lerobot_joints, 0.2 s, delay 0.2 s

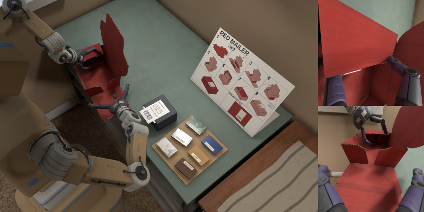R joints 40 35 -59 96 -28 11 132, 419 -9 799, 22 95 -24, 97 -23 0, 126, tips 0 -101 127, 0 102 129. L joints 108 22 -123 115 -59 -43 -6, 503 191 813, 69 -1 -73, 72 -10 68, 78, tips 0 48 146, 0 -46 146. Torso joints 387. Base. Camera -7 -754 1985, 39 37 -84, 69 -73 0
{"right_j1.pos": 40.3, "right_j2.pos": 35.1, "right_j3.pos": -59.0, "right_j4.pos": 95.8, "right_j5.pos": -28.4, "right_j6.pos": 10.9, "right_j7.pos": 132.1, "right_grip.pos": 100, "right_thumb_x.pos": 0.0, "right_thumb_y.pos": -101.5, "right_thumb_z.pos": 126.6, "right_index_x.pos": 0.0, "right_index_y.pos": 102.5, "right_index_z.pos": 128.5, "left_j1.pos": 107.9, "left_j2.pos": 21.6, "left_j3.pos": -122.8, "left_j4.pos": 115.4, "left_j5.pos": -59.2, "left_j6.pos": -42.6, "left_j7.pos": -6.2, "left_grip.pos": 62, "left_thumb_x.pos": 0.0, "left_thumb_y.pos": 48.2, "left_thumb_z.pos": 145.9, "left_index_x.pos": 0.0, "left_index_y.pos": -46.0, "left_index_z.pos": 146.4, "t1.pos": 387.3, "forward.pos": 0.0, "left.pos": 0.0, "turn_left.pos": 0.0}

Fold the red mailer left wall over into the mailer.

{"right_j1.pos": 35.3, "right_j2.pos": 33.9, "right_j3.pos": -57.8, "right_j4.pos": 100.9, "right_j5.pos": -22.8, "right_j6.pos": 1.2, "right_j7.pos": 132.2, "right_grip.pos": 100, "right_thumb_x.pos": 0.0, "right_thumb_y.pos": -101.9, "right_thumb_z.pos": 126.0, "right_index_x.pos": 0.0, "right_index_y.pos": 102.8, "right_index_z.pos": 128.0, "left_j1.pos": 107.7, "left_j2.pos": 21.7, "left_j3.pos": -122.8, "left_j4.pos": 114.9, "left_j5.pos": -58.9, "left_j6.pos": -41.8, "left_j7.pos": -6.7, "left_grip.pos": 50, "left_thumb_x.pos": 0.0, "left_thumb_y.pos": 40.0, "left_thumb_z.pos": 145.8, "left_index_x.pos": 0.0, "left_index_y.pos": -45.6, "left_index_z.pos": 146.4, "t1.pos": 387.1, "forward.pos": 0.0, "left.pos": 0.0, "turn_left.pos": 0.0}
